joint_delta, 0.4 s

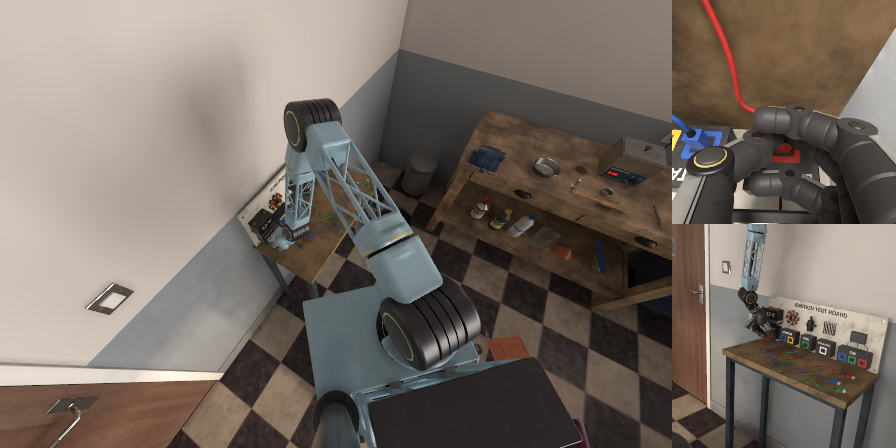R joints -14 74 13 109 -8 -32 -113, 630 341 62, 38 40 -83, -72 69 0, 1, tips 0 -12 177, 30 -16 152, 0 12 177, -30 -19 145. Torso joints 853. Base. Head -13 58. Camera 6 187 1139, 51 -11 -85, -22 -98 0

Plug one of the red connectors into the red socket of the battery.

R500503501497496495499523t500484498i500500500m500508499r500500500 B500500500
